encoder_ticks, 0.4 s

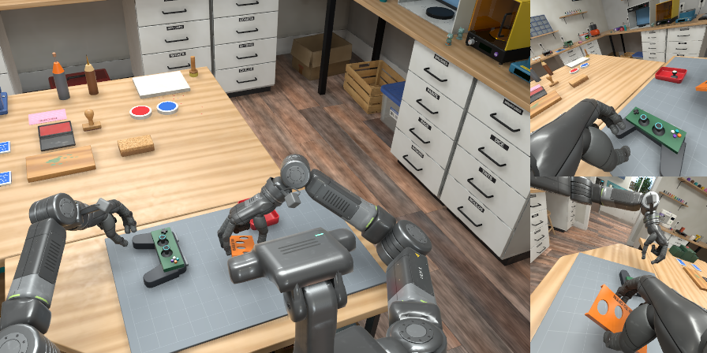R joints 82 41 -52 93 104 -81 -12, 496 -112 975, -21 18 -96, 40 91 9, 53, tips 15 13 124, 24 81 126, 6 81 126, -10 43 55, -22 42 51. L joints 97 30 -73 57 108 -64 -5, 667 117 970, -17 -37 -92, -82 57 -8, 27, tips 14 -26 124, 24 -67 125, 6 -67 125, -10 -40 66, -21 -39 60. Torso joints 198. Base. Camera -254 264 1841, 69 -39 -61, -47 -88 3
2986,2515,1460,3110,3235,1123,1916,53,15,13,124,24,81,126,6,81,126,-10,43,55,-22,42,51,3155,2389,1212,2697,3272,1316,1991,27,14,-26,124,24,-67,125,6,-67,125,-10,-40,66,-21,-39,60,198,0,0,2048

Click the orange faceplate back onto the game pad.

3044,2337,1403,2951,3118,1143,1757,38,16,26,123,23,75,125,7,74,124,-10,43,55,-21,42,51,3118,2468,1239,2710,3338,1334,2077,27,14,-26,124,24,-67,125,6,-67,125,-10,-40,66,-21,-39,60,197,0,0,2048
